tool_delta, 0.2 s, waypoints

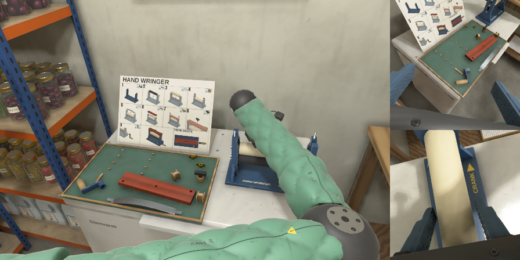R 227 609 709, 48 87 -13, -26 0 -97, 56. L -633 353 707, 76 59 26, 29 4 -96, 110. Base. Camera 735, -3 58 82, 100 6 0

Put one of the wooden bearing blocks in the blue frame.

R506500490500500500500 L500500499500500500500
